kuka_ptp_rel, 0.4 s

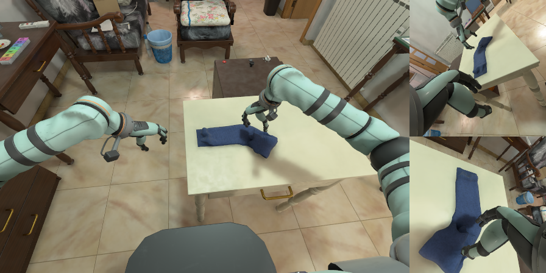R joints 47 53 -37 103 96 -103 34, 481 -232 871, -25 -30 -92, 67 64 -38, 58, tips 13 4 104, 17 75 105, 3 75 105. L joints 47 56 -45 122 88 -73 22, 423 113 897, 0 0 -100, -45 89 0, 40, tips 12 -13 105, 18 -66 106, 3 -66 105. Torso joints 242. Base. Head -6 49. Camera 136 -8 1355, 55 -7 -83, -10 -99 1

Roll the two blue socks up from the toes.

R: PTP_REL {A1 -31.85, A2 0.70, A3 22.02, A4 14.96, A5 -22.01, A6 36.87, A7 -16.18}
R: GRIP(57.5)
L: PTP_REL {A1 0.01, A2 -0.12, A3 -0.04, A4 -0.31, A5 0.07, A6 0.05, A7 -0.24}
L: GRIP(40.2)
